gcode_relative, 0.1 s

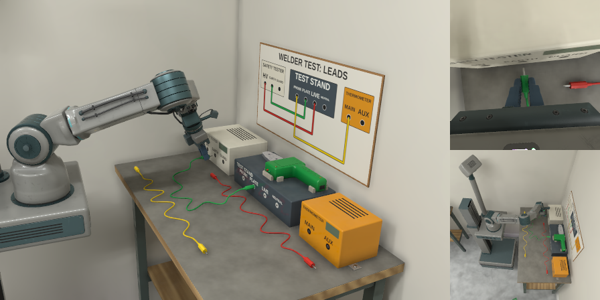R 620 247 847, 36 11 -93, 7 -99 -9, 13. Base. Camera 114 -1236 1482, 34 87 -36, 93 -36 1

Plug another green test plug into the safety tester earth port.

G91 G1 X3.0 Y-0.2 Z-0.4 A0.0 B0.0 C0.0 S0.0
